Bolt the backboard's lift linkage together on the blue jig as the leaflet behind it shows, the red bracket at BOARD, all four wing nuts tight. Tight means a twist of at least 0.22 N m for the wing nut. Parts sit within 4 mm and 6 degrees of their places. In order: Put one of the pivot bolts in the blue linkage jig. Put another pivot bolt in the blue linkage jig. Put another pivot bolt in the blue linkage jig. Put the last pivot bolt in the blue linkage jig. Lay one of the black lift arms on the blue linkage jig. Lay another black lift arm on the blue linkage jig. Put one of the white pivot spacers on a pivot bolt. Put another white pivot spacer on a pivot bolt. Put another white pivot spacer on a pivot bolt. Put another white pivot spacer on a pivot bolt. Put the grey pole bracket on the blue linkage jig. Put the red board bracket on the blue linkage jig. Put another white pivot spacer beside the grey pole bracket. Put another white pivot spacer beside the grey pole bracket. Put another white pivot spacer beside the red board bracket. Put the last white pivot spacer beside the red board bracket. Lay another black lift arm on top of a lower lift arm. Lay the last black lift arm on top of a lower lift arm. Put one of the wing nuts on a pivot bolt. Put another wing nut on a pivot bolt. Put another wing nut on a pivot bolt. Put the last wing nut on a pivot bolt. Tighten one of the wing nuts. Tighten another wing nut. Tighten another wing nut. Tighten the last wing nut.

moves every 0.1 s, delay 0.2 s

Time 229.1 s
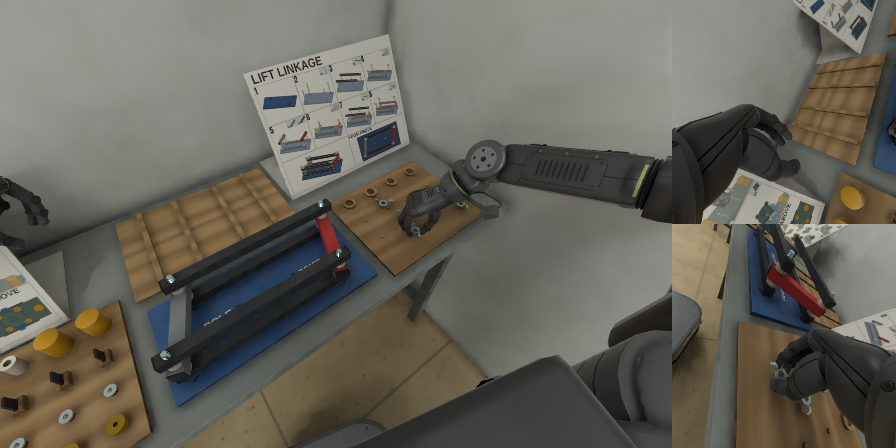C551 R542626347500600500400500502013t513526604i520550605m505552606r492534551l482533546e608556295 L391581312500600500502500400027t512481604i520441606m505440606r492466555l482467550e372537215 E480550

R431464475500495500500e472485530
R428468474500495501500e466483533
R427472473500495501500r500501499l500501499
R426475472500495501500
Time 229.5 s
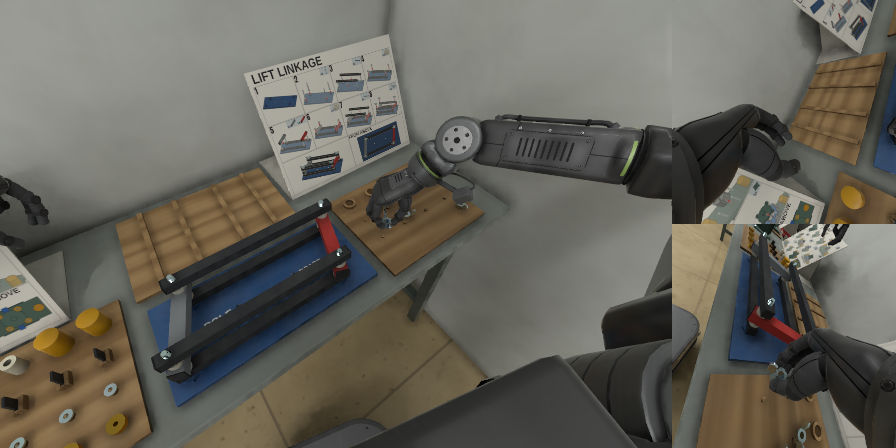C551 R521610340501600500400501496013t513525604i520549605m505552606r492534549l482534544e603551302 L391581312500600500502500400027t512481604i520441606m505440606r492466555l482467550e372537216 E480550

R425477472500495501500
R425479472500495501500e439481533
R424481472499495501500r499501499e434479529
R424483472500495501500e431480524
